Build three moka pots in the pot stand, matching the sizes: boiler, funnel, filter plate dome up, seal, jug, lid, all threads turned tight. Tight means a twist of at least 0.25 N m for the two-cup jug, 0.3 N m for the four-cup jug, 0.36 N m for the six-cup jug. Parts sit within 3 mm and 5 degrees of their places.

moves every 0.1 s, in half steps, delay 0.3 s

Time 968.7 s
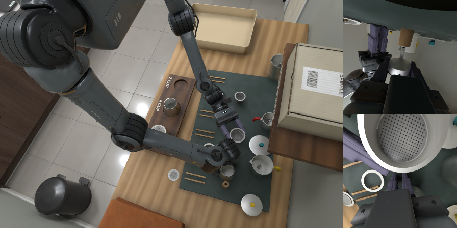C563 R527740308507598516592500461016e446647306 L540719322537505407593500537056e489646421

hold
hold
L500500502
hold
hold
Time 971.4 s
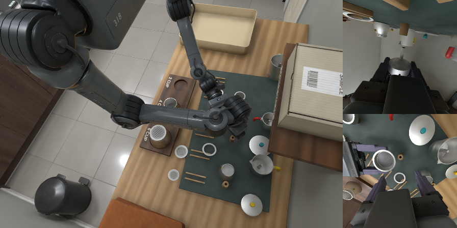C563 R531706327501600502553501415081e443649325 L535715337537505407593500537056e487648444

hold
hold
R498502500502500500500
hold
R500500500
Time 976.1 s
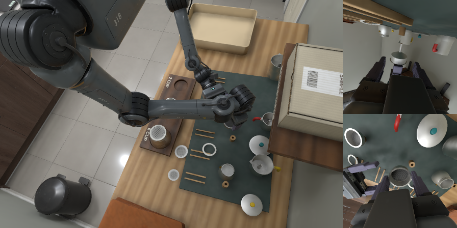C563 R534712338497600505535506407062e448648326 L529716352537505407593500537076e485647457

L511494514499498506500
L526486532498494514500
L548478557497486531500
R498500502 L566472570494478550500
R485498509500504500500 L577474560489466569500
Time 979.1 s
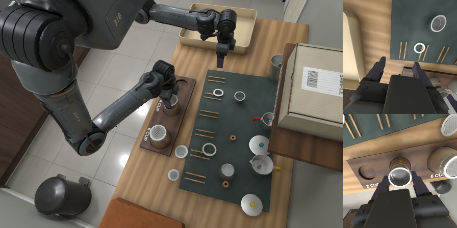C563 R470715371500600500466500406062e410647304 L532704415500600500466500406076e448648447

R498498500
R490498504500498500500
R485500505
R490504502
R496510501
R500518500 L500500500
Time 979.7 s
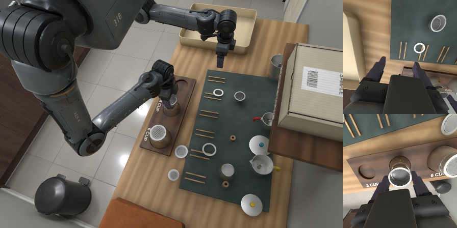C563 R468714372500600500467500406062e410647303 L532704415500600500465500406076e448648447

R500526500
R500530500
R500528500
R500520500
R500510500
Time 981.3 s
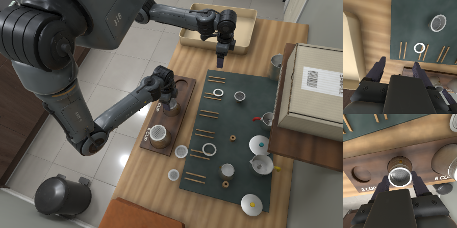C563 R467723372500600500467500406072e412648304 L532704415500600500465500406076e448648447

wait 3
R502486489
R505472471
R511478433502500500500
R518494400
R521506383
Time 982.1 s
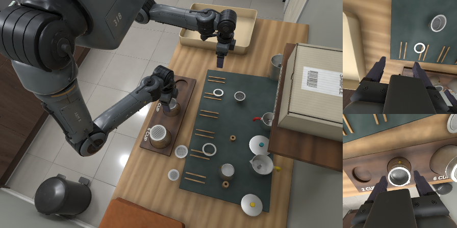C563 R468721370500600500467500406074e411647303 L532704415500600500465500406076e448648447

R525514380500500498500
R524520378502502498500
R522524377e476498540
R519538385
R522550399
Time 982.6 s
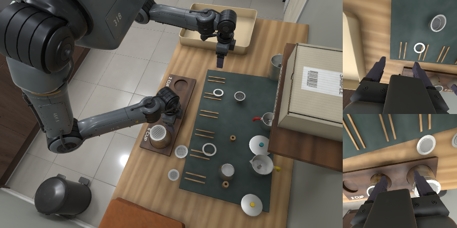C563 R473721342500600501467501406074e395643305 L532704415500600500465500406076e448648447

R513550433
R507540468
R502522489500500500500
R502506498
hold
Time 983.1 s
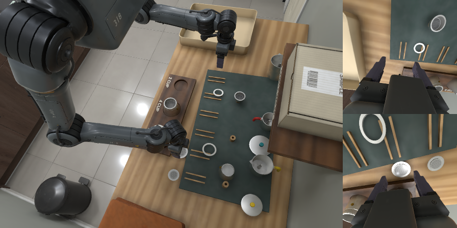C563 R477734316500600502466502406074e396644309 L532704415500600500465500406076e448648447

hold
hold
R500510502498500500500
R500520502
R500522500498500500500
R500522500
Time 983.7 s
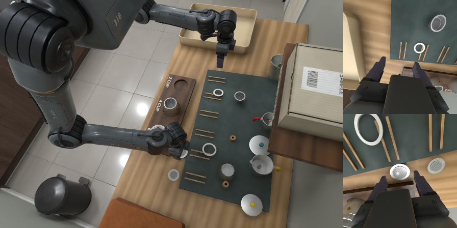C563 R478735316501600502466502406074e396644309 L532704415500600500465500406076e448648447

R500522500
R500520500500500500486
R500512500
hold
hold
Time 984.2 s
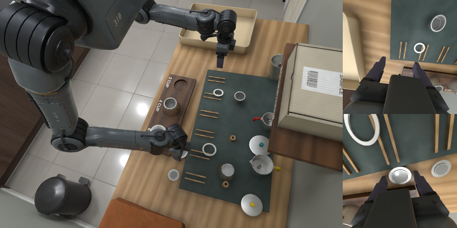C563 R478742316500600501466501406074e399645305 L532704415500600500465500406076e448648447

R500500500500500500497
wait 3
R500482500
R501464504
R497440521
R494422539500500502500
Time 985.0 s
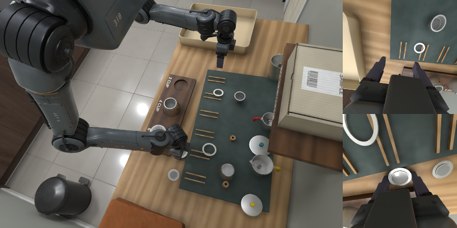C563 R478740316500600501466501406062e399645306 L532704415500600500465500406076e448648447

R490424564501500506500
R488438587501500508500
R487458604503500508500
R484476608503500508500
R484484612502500510500
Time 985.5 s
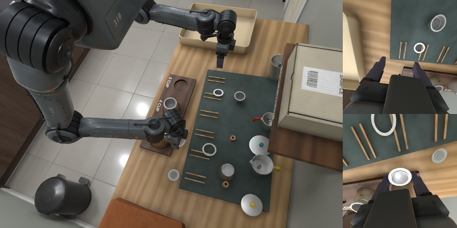C563 R476724327498600501467500406062e393644313 L532704415500600500465500406076e448648447

R484488612502500510500
R486492610503500508500
R484496598503500508500
R489506569503500506500
R495514541503500504500
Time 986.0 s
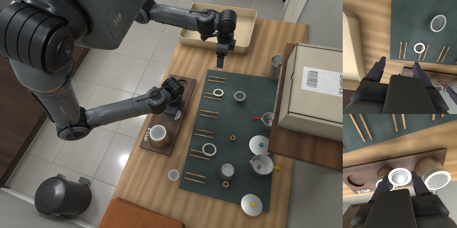C563 R472718358490599503466499406062e398646316 L532704415500600500465500406076e448648447

R497510517
hold
hold
hold
hold
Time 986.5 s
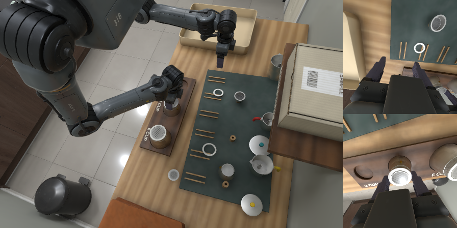C563 R470719371486599505467500406062e404648320 L532704415500600500465500406076e448648447

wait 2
R490504504
R481510507
R485510505
R496510501
R500510500
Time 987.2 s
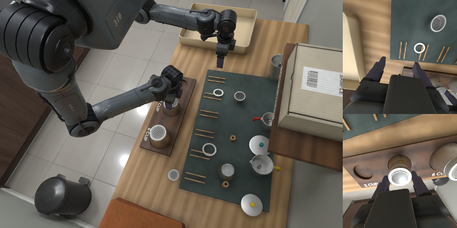C563 R468720371486599505466500406062e403648319 L532704415500600500465500406076e448648447

R500510500
hold
hold
hold
R500500500500500500512
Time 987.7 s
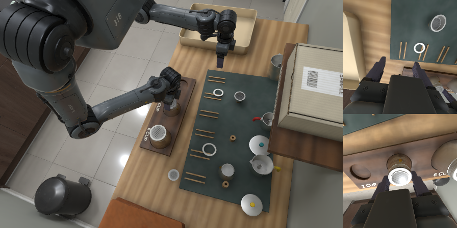C563 R467723372486599505467500406062e404648318 L532704415500600500465500406076e448648447

hold
hold
hold
hold
hold
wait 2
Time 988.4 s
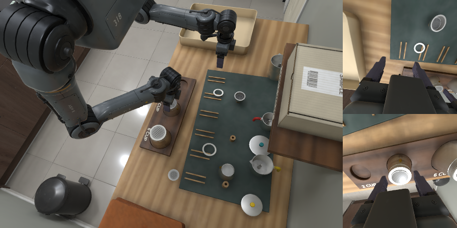C563 R467723372486599505467500406074e404648318 L532704415500600500465500406076e448648447

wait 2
R505486493500494500500
R515474479502486498503
R536480451503466493500
R559492425503446491500
R572504409505434491500
R575512404505428491500
R577516402503426491500
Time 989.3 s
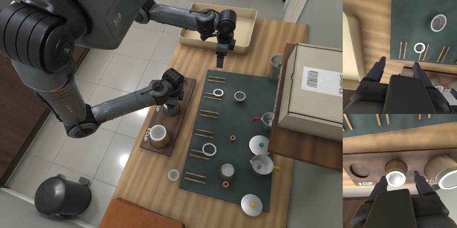C563 R473719364489599504485502401074e403648318 L532704415500600500465500406076e448648447

R579516402500426490500e566510473
R577516402500428490500e575506453
R575518400499430492500
R572526409499432492500
R564532420499440494500
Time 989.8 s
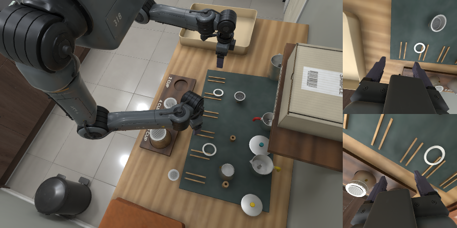C563 R494723338496600501552503414077e414650317 L532704415500600500465500406076e448648447

R541534444499460496500
R520532472500480498500
R505522491
hold
hold
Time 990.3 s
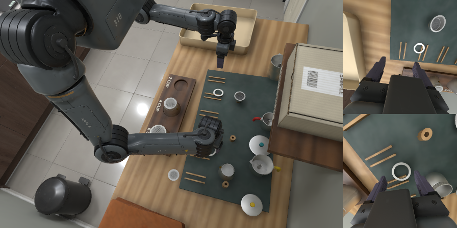C563 R510731317501600500587499451077e433647297 L532704415500600500465500406076e448648447

hold
hold
R501510504485510507500
R501518506472520515500
R503520508480514512500
R500520500
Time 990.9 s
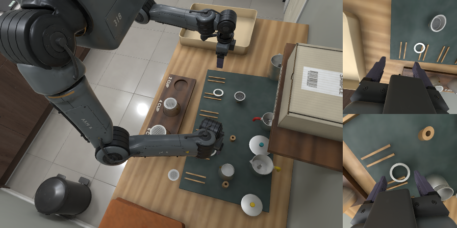C563 R510733316500600498587499452077e435646295 L532704415500600500465500406076e448648447

R497520492
R497518496500500500484
R500510500
R502502500
hold
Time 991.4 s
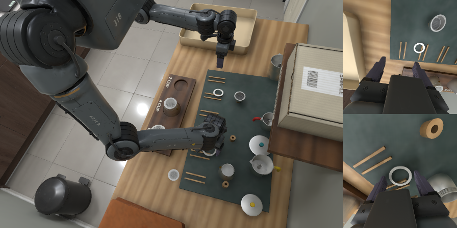C563 R510739317493599486583498445077e441646298 L532704415500600500465500406076e448648447

hold
hold
R500500500500500500497
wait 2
R498480502
R493458509
R477438532504500497500
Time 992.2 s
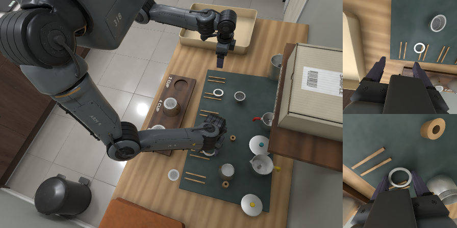C563 R510739317493599486583498445063e442646298 L532704415500600500465500406076e448648447

R457428560
R441442581506502497500
R433462596506502497500
R426478602506500497500
R424488606508500497500
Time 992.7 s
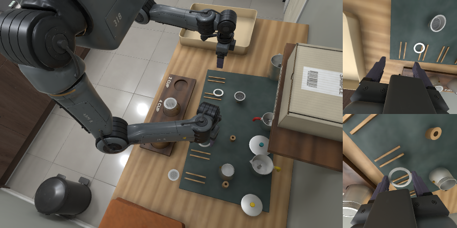C563 R504725326495599489583498445063e432649305 L532704415500600500465500406076e448648447

R424494604508500499500
R426494604508500499500
R428494605508500497500
R431496597508500497500
R447496572
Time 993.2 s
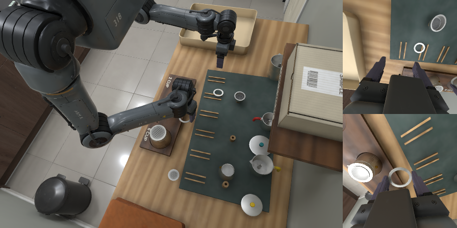C563 R483720354498600495583499444063e416649310 L532704415500600500465500406076e448648447

R467498546504500499500
R486500523
R497500507
hold
R500500500
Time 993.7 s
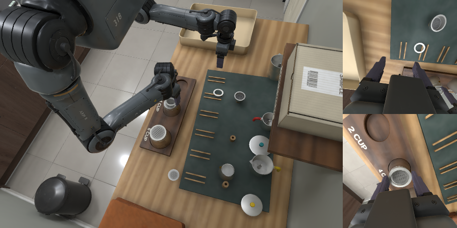C563 R469719374500600499583500444063e417649306 L532704415500600500465500406076e448648447

hold
hold
hold
R494506491
R489510482
R491512485
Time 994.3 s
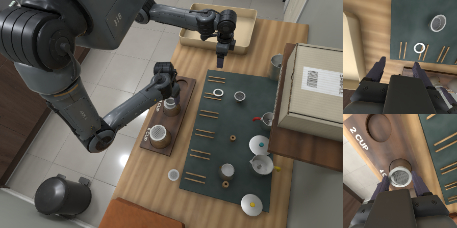C563 R469719374500600500583500444063e417649306 L532704415500600500465500406076e448648447

R497512496
R500510500
R500508498
hold
hold
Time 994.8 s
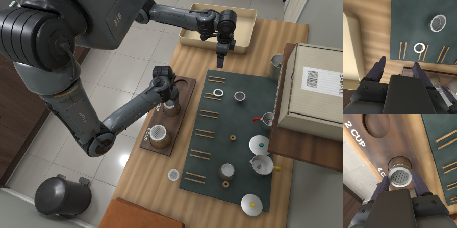C563 R468722372500600500583500444063e418648303 L532704415500600500465500406076e448648447

R500500502
hold
R500500500500498500512
hold
hold
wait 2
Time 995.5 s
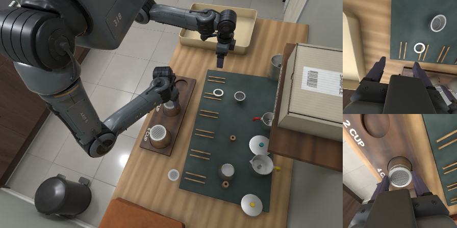C563 R468722372500600500583500444063e419648303 L532704415500600500465500406076e448648447

hold
hold
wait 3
R503484491502506500500
R508466476502514500500
R518460440500532500500
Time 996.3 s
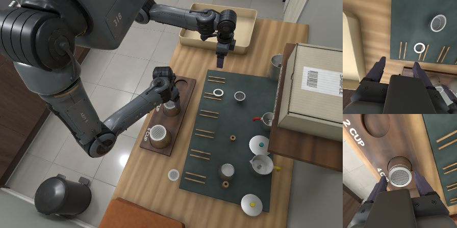C563 R468722372500600500583500445075e419648302 L532704415500600500465500406076e448648447

R529462408500548500500
R536470387498558500500
R539478380498564500500
R540480376500566500500
R540480374500566498500
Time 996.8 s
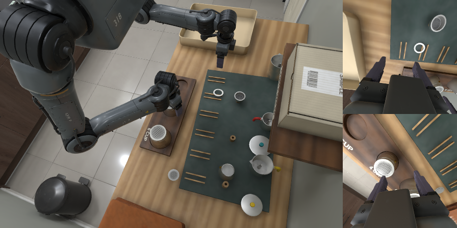C563 R473714356500600501564501423075e405647306 L532704415500600500465500406076e448648447

R538480376498566498500
R540478376498564500500
R539478382498562500500
R537480392498558500500
R529486418498544500500
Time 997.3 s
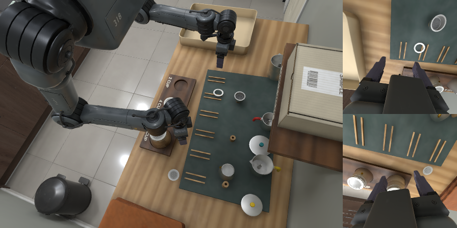C563 R484707319500600501502501400075e397645331 L532704415500600500465500406076e448648447

R522490448500528498500
R512496476500514498500
hold
hold
hold
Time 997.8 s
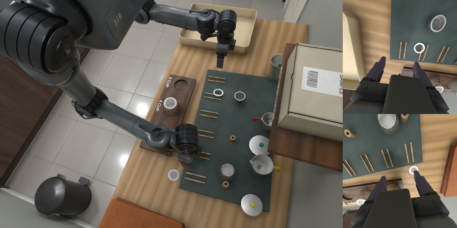C563 R489704300500600501467501406075e408648336 L532704415500600500465500406076e448648447

B498504500
B494515500
B489530500
B484542500
B482547500
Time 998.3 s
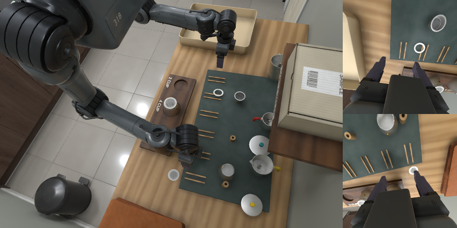C563 R490704301500600500467500406075e409648339 L532704417500600500465499406076e448648450

B483544499
B487535499
B492521500
hold
hold
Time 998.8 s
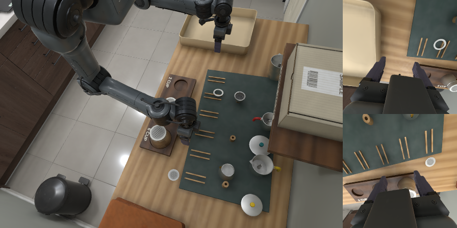C563 R489704325500600500466500406075e408648359 L532704441500600500465500406076e447648470

hold
hold
hold
hold
R510504488500500500495
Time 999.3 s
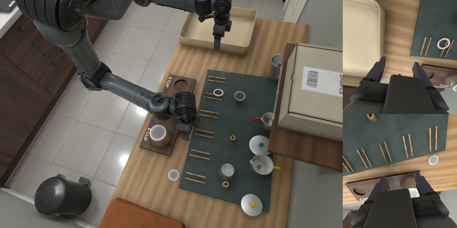C563 R489704328500600500466500406075e408648365 L532704444500600500465500406076e447648476

R524510476
R545518454
R560524437
R573528427
R576528422
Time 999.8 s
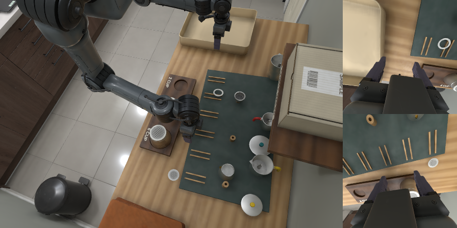C563 R493706325500600500467500406070e411649363 L532704444500600500465500406076e447648476

R574528423
R574530423
R573530425
R568526432498500500500
R548518449
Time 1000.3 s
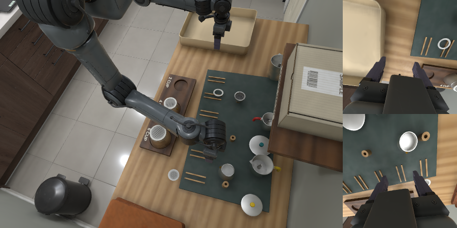C563 R513714304500600501467501406070e432650347 L532704444500600500465500406076e447648476

R529512469
R512508488
R504502497
hold
hold
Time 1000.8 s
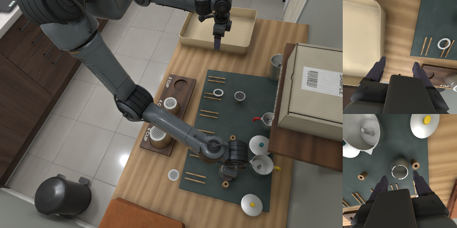C563 R527720290500600500466500406070e449645331 L532704444500600500465500406076e447648476

hold
R498510502500500498500
R498518502
R498522500500502498500
R502518498
R500512500
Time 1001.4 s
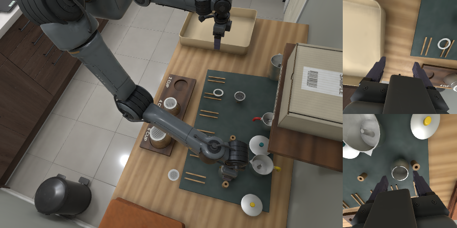C563 R527721290501600500467500406070e449645330 L532704444500600500465500406076e447648476

R500506502
R500512502
R500518500
R500516498
R500512498500500500477
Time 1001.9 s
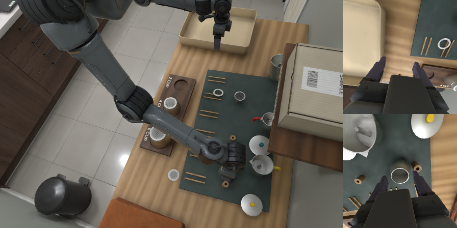C563 R527725290501600500466500406070e449644329 L532704444500600500465500406076e447648476

R500506500
hold
hold
hold
hold
